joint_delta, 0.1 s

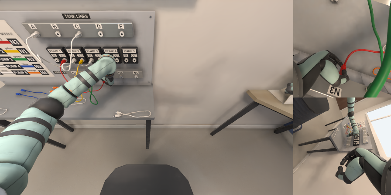R joints -5 75 56 113 151 -115 -24, 339 -444 1152, 45 -11 -88, 26 97 1, 0, tips 15 30 91, 16 48 92, 5 36 63. L joints 66 39 -43 78 78 -120 -32, 623 276 957, 46 77 -44, 0 50 87, 4, tips 14 -27 91, 15 -50 91, 5 -38 53. Torso joints 249. Base. Head 0 43. Camera 137 -1 1371, 64 0 -76, 0 -100 0

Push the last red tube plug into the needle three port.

R500500500500500500500501t500500500i500500500m500500500 L498503501503500501499496t501494497i501505497m500500500
